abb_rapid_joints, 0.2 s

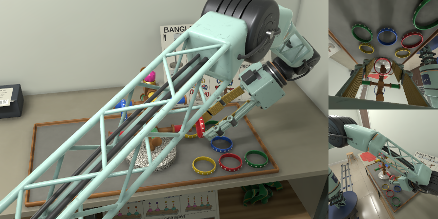R joints 49 71 54 30 97 34, 718 -524 897, 0 77 -64, -100 0 1, 71. Torso joints 144. Camera -222 -197 1642, 80 -16 -57, -19 -98 1
MoveAbsJ [48.6,70.8,53.5,30.4,96.5,33.6], vmax, fine, tool0;
g_MoveTo 71.1;
Set_torso [144.3];

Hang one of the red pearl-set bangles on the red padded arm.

MoveAbsJ [48.9,70.9,54.5,31.6,97.2,32.6], vmax, fine, tool0;
g_MoveTo 61.3;
